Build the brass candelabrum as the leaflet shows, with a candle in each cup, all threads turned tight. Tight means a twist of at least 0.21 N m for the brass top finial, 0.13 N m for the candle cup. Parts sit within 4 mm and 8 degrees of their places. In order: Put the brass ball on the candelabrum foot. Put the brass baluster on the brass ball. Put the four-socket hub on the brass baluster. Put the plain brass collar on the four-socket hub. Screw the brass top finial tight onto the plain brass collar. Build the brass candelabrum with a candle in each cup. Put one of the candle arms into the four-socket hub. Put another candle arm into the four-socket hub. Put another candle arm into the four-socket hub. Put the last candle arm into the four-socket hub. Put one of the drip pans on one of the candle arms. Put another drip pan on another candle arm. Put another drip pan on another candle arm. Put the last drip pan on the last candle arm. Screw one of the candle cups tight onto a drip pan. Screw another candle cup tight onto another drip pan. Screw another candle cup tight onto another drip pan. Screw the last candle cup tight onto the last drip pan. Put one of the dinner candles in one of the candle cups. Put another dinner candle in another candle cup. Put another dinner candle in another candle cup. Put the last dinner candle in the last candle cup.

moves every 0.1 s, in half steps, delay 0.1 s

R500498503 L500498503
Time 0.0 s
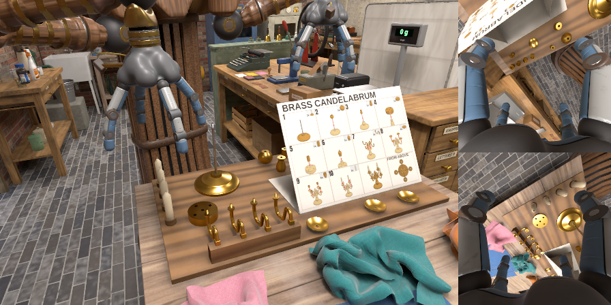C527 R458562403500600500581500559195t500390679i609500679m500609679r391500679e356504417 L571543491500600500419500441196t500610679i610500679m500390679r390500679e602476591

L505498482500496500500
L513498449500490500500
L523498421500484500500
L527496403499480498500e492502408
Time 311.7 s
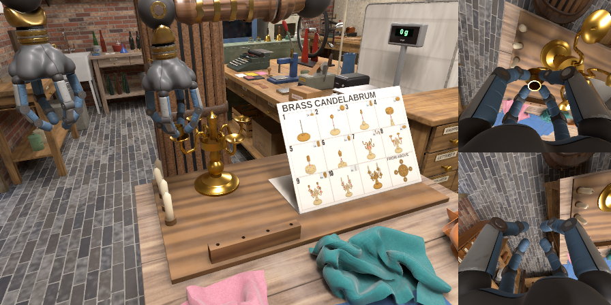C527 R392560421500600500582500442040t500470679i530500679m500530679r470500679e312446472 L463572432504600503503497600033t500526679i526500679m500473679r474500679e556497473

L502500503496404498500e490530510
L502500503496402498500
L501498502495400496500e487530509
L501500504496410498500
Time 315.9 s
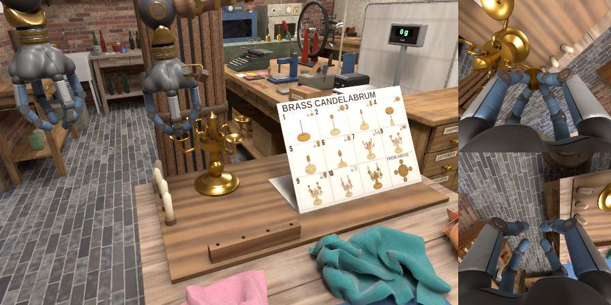C527 R392560421500600500582500442040t500470679i530500679m500530679r470500679e312446472 L463572432504600503522502402020t500520678i521494678m495480678r482506678e555478468

Li482515489m512518490r517487490
hold
Li481516489m513518490r517486490
Lt500491495i484509491m507515492r514492492
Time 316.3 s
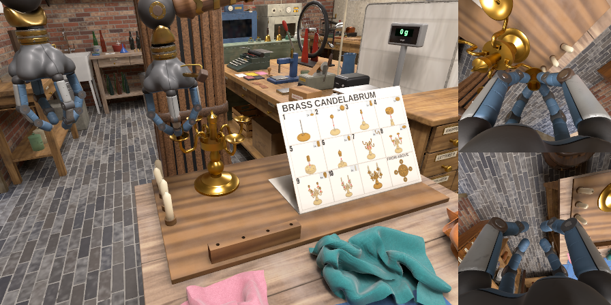C527 R392560421500600500582500442040t500470679i530500679m500530679r470500679e312446472 L463572432504600503521502402020t500520678i521495678m496480678r482504678e555478467

Lt500496498i494504497m504506497r505496497
Lt500501500i500499500m499500500r500501500
Lt500501500i501500500m500499500r499500500
L504498502t500502500i502501500m500498500r498500500
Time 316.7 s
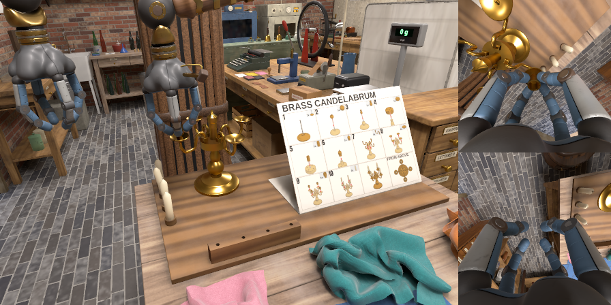C527 R392560421500600500582500442040t500470679i530500679m500530679r470500679e312446471 L463572432504600503521502402023t500521678i522494679m495479678r480506678e555478467

Lt500502500i502501500m501498500r498499500
Lt500503500i503501500m501497500r497499500
Lt500502500i502500500
Lr499499499
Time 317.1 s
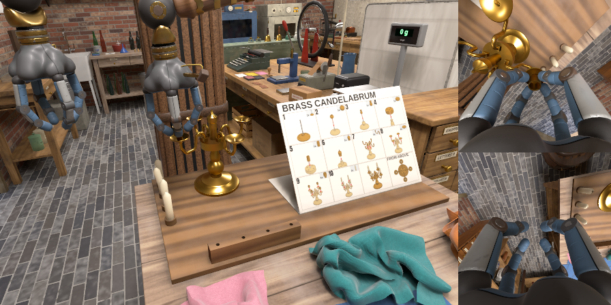C527 R393560421500600500582500442040t500470679i530500679m500530679r470500679e312446472 L463572432504600503521502402028t500524678i525495679m495476678r477505679e555478468

hold
Lt500499500
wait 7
Lt500496500i495505500m505505500r503495501
hold
hold
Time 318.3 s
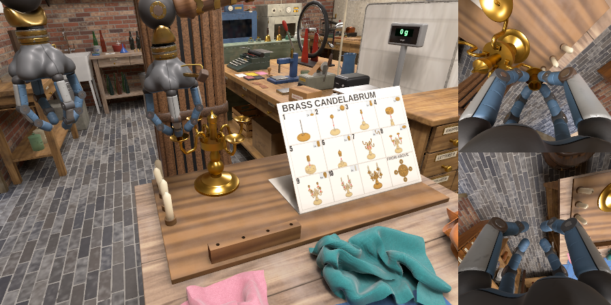C527 R392560421500600500582500442040t500470679i530500679m500530679r470500679e312446472 L463572432504600503521502402026t500522678i524497679m498477679r477502679e555478468

Lt500501500i495502500m501500500r499499500
Lt500497498i495501497m501506497r506500497
Lt500489494i485500491m500517491r517500491
Lt500485492i481500488m500522488r522500488
Lm500520489
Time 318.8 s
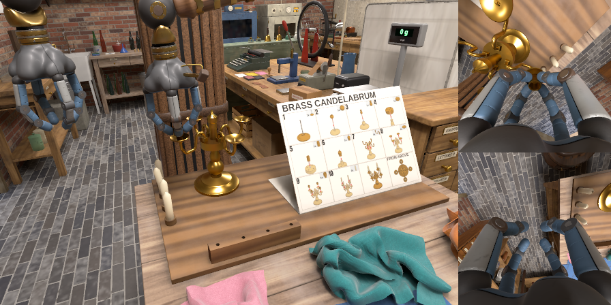C527 R393560421500600500582500442040t500470679i530500679m500530679r470500679e312446472 L463572432504600503521502402022t500521678i520500678m499479678r479501678e555478468

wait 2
Li481500489m500520488
hold
Lt500486492i480500488m500521487r521500487
Lt500485492i479500488m500522487r522500487
hold
Lt500484491i478500487r522500487
Lm499523486r523501486
Li477500486
Lt500483491m499524486r524501486
L500496503500504500500t500483490i476500485m499525485r525501485
L500496503500516500500t500482490
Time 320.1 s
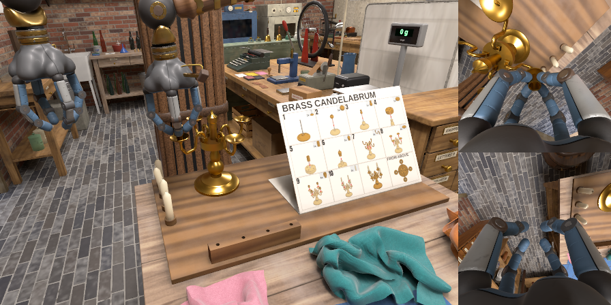C527 R393560421500600500582500442040t500470679i530500679m500530679r470500679e312446472 L463572432504600503520502402021t500520678i520499678m499480678r480501678e555478468

L501498502501524502500t500481489i474500483m499527483r527501483
L501498502501528502500i474500484m500527483r527500483
L501496502500522500500i475502484m502527483
L500496503500510500500
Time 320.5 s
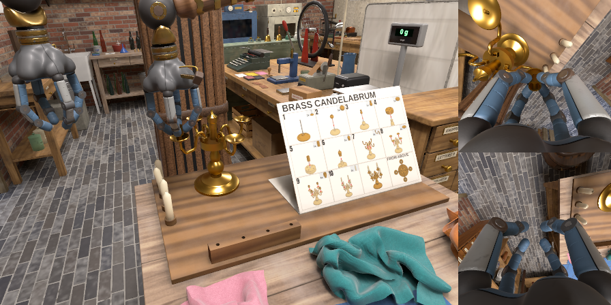C527 R393560421500600500582500442040t500470679i530500679m500530679r470500679e312446472 L463572432504600503503503400020t500519678i519497677m497480678r479503678e555478468

hold
Li476504485m504527483r527497483
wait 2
L501496502498512501500i476505485m505527483r527496483
L501498502500522500500e496494498
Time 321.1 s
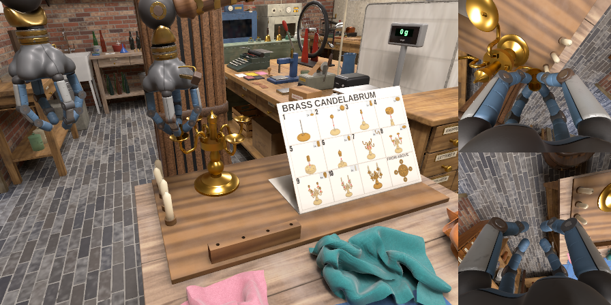C527 R393560421500600500582500442040t500470679i530500679m500530679r470500679e312446472 L463572432504600503501503400020t500519678i519497677m497480678r479503678e555477467

L501498502500518500500
Li476507485m506527483r527495483
hold
Li476508485m508527483r527493483
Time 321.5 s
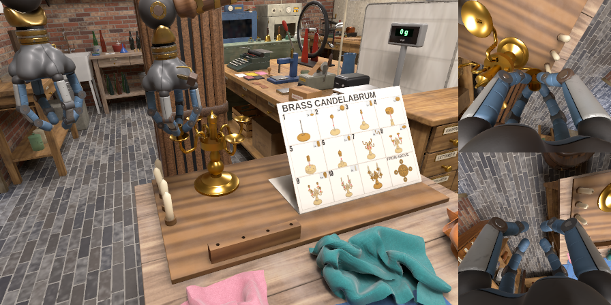C527 R392560421500600500582500442040t500470679i530500679m500530679r470500679e312446472 L463572432504600503490503401020t500519678i519496677m496480678r479503678e555477467

hold
Lt499482489i476509485
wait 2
Lt500490495i487504494m504515493r514496493
Lt500499500i500499500m500501500r501500500
Lt500501500i501500500m500499500r499500500
L501498502t500502499i502501499m500499499r499500499
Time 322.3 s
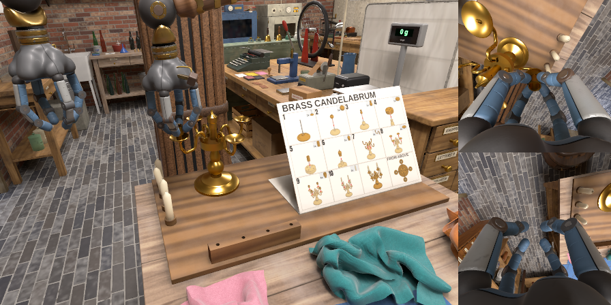C527 R392560421500600500582500442040t500470679i530500679m500530679r470500679e312446472 L463572432504600502490503401023t500521679i520495678m495479679r478504679e555477467

Lt500502499i502501499m501499499r498499499
Lt500502499i502501499m501498499r498499499
Lt500506500i506502500m503494500r494498500
Lt500505501i506503501m503494501r495498501
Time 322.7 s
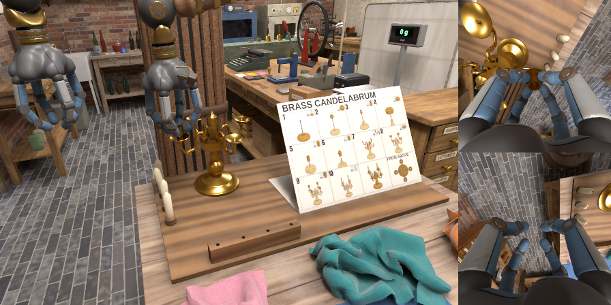C527 R392560421500600500582500442040t500470679i530500679m500530679r470500679e312446472 L463572432504600502490503401027t500523678i523496677m496477678r476503678e555476467

Lt500504501m503495501r496498501
Li503502501r498498501
hold
Lt500501500m501500500
hold
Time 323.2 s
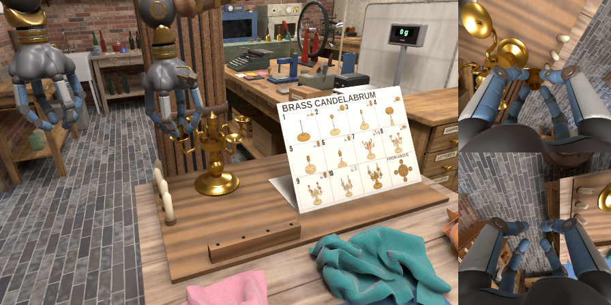C527 R392560421500600500582500442040t500470679i530500679m500530679r470500679e312446472 L463572432504600502490503401038t500528679i528499678m499471679r472500679e555476467

hold
L500478503
L500446503
L517432510500490500500e521460502
L548440527500472500500
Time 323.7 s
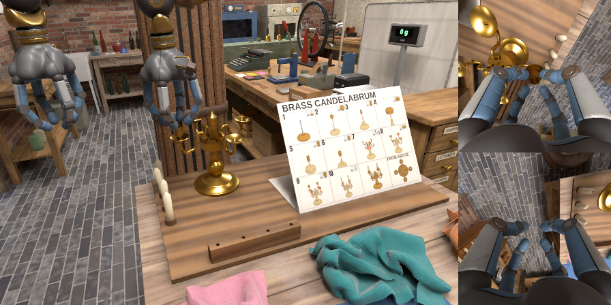C527 R392560421500600500582500442040t500470679i530500679m500530679r470500679e312446472 L463565432503600502490503400038t500529679i529499678m500471679r472500679e556474467

L575458540498458501500
L590480549497450500500e584492539
L598496553499446498500e587498547
L598500553500444500500e587504554
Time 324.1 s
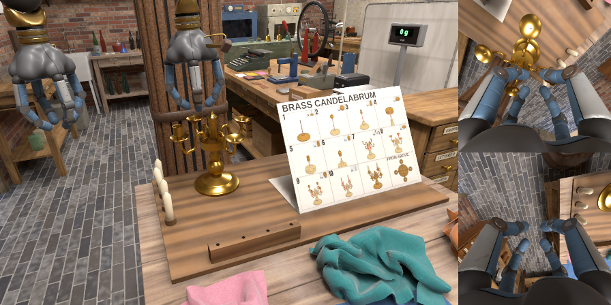C527 R393560421500600500582500442040t500470679i530500679m500530679r470500679e312446472 L479557441503600501523500403038t500529679i529499678m500471679r472500679e572468473

L597502552500444500500e586504560
L597500552500446497500e581504563
L597498554500446497500e581502570
L597500554500446500500e579504579
